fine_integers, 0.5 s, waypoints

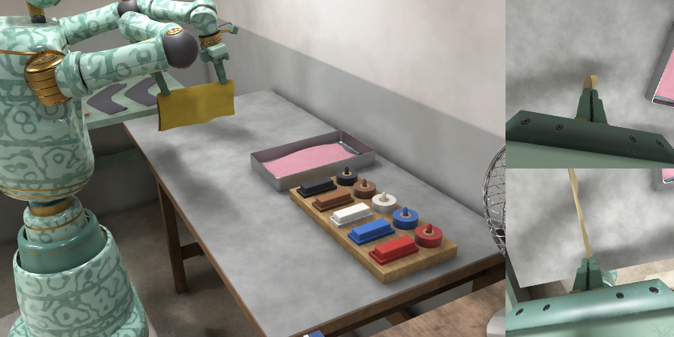R 399 -55 194, 26 0 -97, 0 -100 0, 2. L 586 -56 192, 18 0 -98, -1 -100 0, 2. Base. Camera 44 -1570 689, 34 83 -45, 91 -41 -8
39928,-5473,19359,31111,-64,4144,216,58576,-5569,19201,31264,-149,2788,217,0,0,0

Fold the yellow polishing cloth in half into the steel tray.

40169,-5940,19243,31147,-9,4001,104,58886,-6057,19050,31198,-62,2763,183,2434,-4526,11
